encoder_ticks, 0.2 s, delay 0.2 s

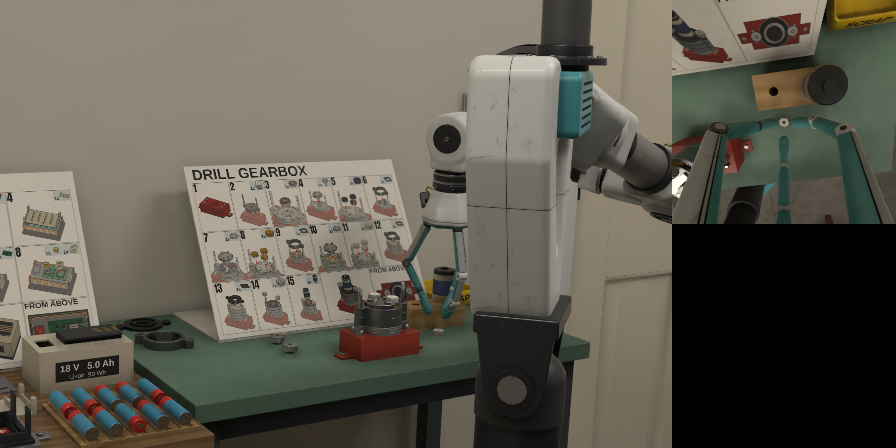R joints -54 50 64 118 -110 98 -21, 212 -550 46, 4 -3 -100, -98 -20 -3, 24, tips 0 -18 199, 16 9 200, -16 9 199. Torso joints 386. Base. Camera -153 1188 500, 30 -94 -18, -95 -31 4
1429,2617,2772,3387,793,3166,1809,24,0,-18,199,16,9,200,-16,9,199,386,0,0,2048

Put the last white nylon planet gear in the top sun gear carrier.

1439,2611,2765,3387,785,3168,1806,24,0,-18,199,16,9,200,-16,10,200,386,0,0,2048
